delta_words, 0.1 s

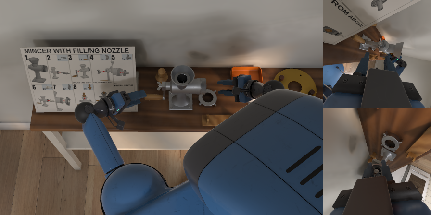R 245 1286 646, -66 64 39, 14 61 -78, 27. L -74 1255 586, 78 42 46, 43 -90 8, 45. Base. Camera 1424, 1 92 40, 100 -1 0

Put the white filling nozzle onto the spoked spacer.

R right 40 down 7 near 1 tipaway 12 ccw 5 tipright 20 L left 1 B500500500
